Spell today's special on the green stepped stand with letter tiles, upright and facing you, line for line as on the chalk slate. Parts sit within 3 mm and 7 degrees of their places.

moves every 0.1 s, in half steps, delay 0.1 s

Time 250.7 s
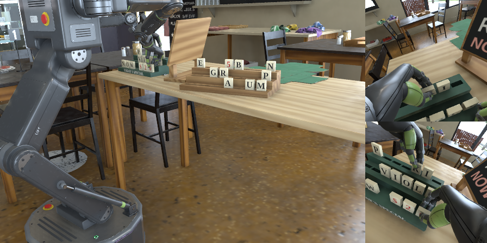C519 R456571706477594526569497572012t515532625i524560625m505558625r490543556l478542551e488494617 L462557742528592473427502431012t515467625i523441626m506440625r490457556l478458551e361515709

R500458494t500492499i500509500m500511500r500498506l501498506 L500462494t500509500i500489499m500491500r500502506l501502505
R503438486501496501500t500495500m501507500r500498504l500499504 L492462474500496500500t500506500i500493499r500502504l500502504
R505420473501492501500r500497504l500499503 L482468448501492501500t500501500r500501507l501502506
R507420449500492500500r500498504l500500502 L476478430501490501500
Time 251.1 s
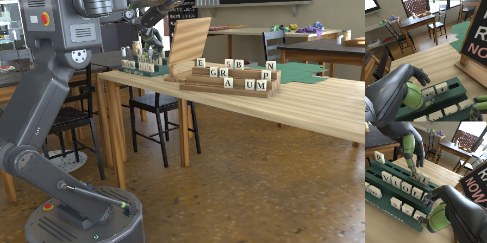C519 R456561705476593526568496574030t515524624i524569625m506569625r490541561l478540556e490489615 L461550739528592474429502430031t515476625i523430625m507431625r490459560l478460555e359513710

R511430427497492500500 L476488421500490503500r500500504l501501504e466494507
R517446413499490501500e535454423 L476492421500490503500r500500502
R520458404499490501500r500501502l500500502 L476492421500490503500
R520468399499490501500 L476494421500488503500r500500501
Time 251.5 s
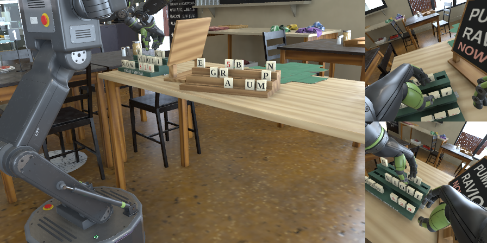C519 R459547688475594524563497578030t515524625i524569625m506569625r490539564l478540557e498477601 L456547723529593477434501425031t515476625i523430625m507431625r490459565l479461559e350512712

R519478397499492501500 L476496421500488503500
R519486397499492501500l501500501 L476496421499490501500
R519492397496490501500 L474496423500490503500
R519500397496490501500e512502387 L474496423500490503500
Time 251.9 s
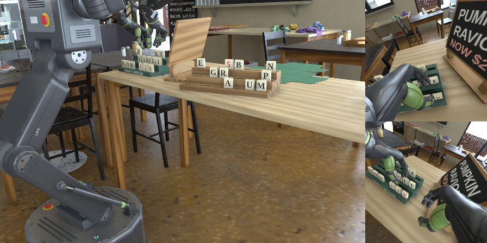C519 R464543666473594522558498582030t515524625i524569625m506569625r490540566l479539559e505474578 L450547706529593479441500419031t515476625i523430625m507431625r490459566l479461559e347513711

R519506400499490501500 L474496423500490503500
R516518414499492501500e504538395 L477498431501492501500e517502498
R512526434497494500500e500546421 L482498443501494501500
R506518462 L488498467499496501500
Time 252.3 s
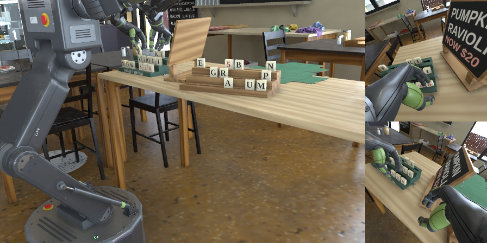C519 R468545646471594519552499585030t515524625i524569625m506569625r490540566l479539559e506478554 L445546690529594482447501415031t515476625i523430625m507431625r490459566l479461559e350515711

R502506487
R497500500500498500500
L497498500500500500500
hold
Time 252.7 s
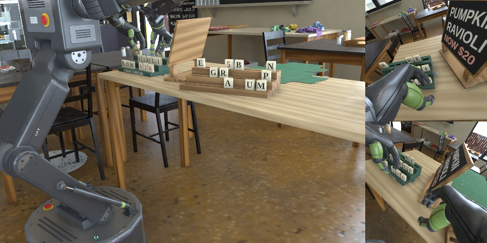C519 R469547643470594518551499586030t515524625i524569625m506569625r490540566l479539559e506482548 L445547688529594482448500414031t515476625i523430625m507431625r490459566l479461559e351515711

hold
hold
B499496500
L499498501 B497490500
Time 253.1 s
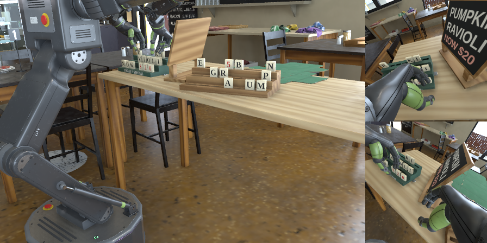C519 R469547643470594518551499586030t515524625i524569625m506569625r490540566l479539559e506482547 L445546687529594482448500414031t515476625i523430625m507431625r490459566l479461559e351515711

B495482500
B493473500
B491465499
R503498494 B489459499
